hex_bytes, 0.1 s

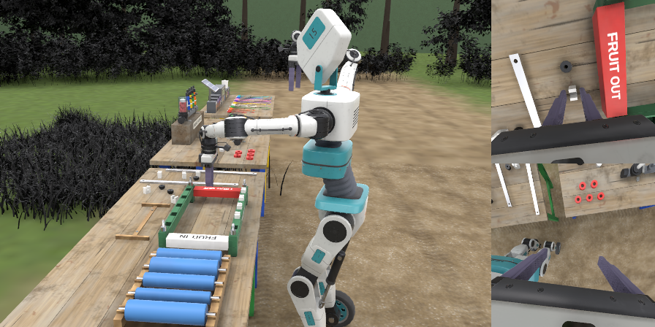R 264 294 2343, 0 100 0, 36 0 93, 128. L -152 689 1857, 0 100 0, -11 0 -99, 34. Base. Camera 721, 0 29 96, 100 -1 0

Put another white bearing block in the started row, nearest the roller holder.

800800800800800800000800800800800800800FFB800800800
